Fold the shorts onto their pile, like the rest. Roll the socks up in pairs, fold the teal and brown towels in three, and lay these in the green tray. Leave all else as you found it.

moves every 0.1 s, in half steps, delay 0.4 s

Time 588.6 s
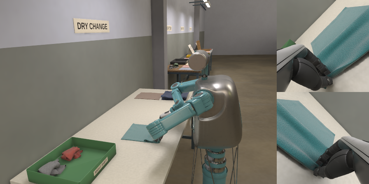C515 R544675643488599503406487530003t515536626i521554626m504554627e582617705 L527675591489599504595512470002t515467625i520451625m504448626e522622517

hold
R500498500 L499500502
R497486501499500494500 L497488501499500494500
R494474501498500489500e494470505 L496474502497500491500
R493464503496500485500e494462508 L492462504495500487500
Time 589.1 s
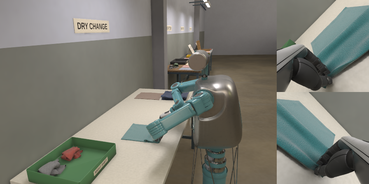C515 R544675643488599503406487530002t514537626i520554626m505554627e582617705 L528675591489599504595512470002t516467625i521451625m506449625e521622517

R493458503496500485500e496462509 L492458504496500485500
R491452503496500485500 L489452505496500488500
R488446504496500488500 L488448504495500489500
R485442504495500489500 L485444504496500488500
R482440505497500491500 L482440505496500488500e489454498
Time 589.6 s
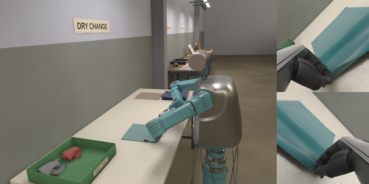C515 R544671643493600502405493530002t515538626i521554626m505555627e581612706 L527672591493600502595507470001t516466625i521451625m506449625e520618517

R481440506 L481438506e490454500
R480440508499500497500 L477440509e492460504
R476438510500502500500 L473440511501502503500
R472438510502502504500 L470438511
R466438511503500507500 L465438512501500506500
